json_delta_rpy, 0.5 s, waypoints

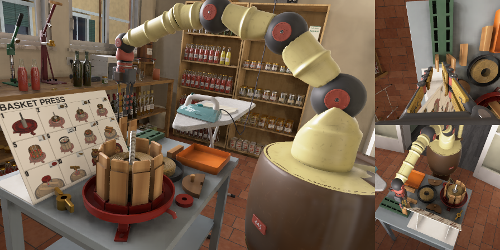R 522 -623 185, 0 0 -100, -69 73 0, 26. Base. Camera 644 467 460, -36 -89 -29, -93 34 11

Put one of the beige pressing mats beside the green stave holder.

{"arm": {"position": {"x": -1.1, "y": 26.1, "z": 25.5}, "rotation": {"roll": -0.2, "pitch": -0.1, "yaw": -11.5}, "grip": 0.50}, "base": {"forward": -0.2, "left": -0.4, "turn_left": 0.0}}
